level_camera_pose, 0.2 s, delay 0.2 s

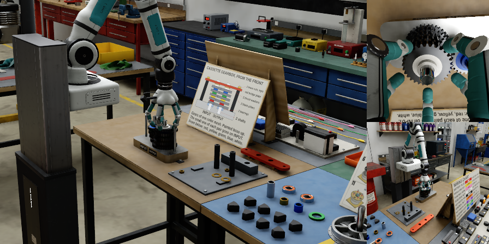R -65 694 2136, 0 100 0, 36 0 93, 78, tips 0 -46 147, 45 -15 147, 27 38 147, -28 38 147, -45 -15 147. Base. Camera 817, 0 31 95, 100 -2 0
R484673784500600500536500593078t500500500i500500500m500500500r500500500l500500500 B500500500

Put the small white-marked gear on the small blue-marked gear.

R484662792500600500536500593077t500500501m500499500r501499500
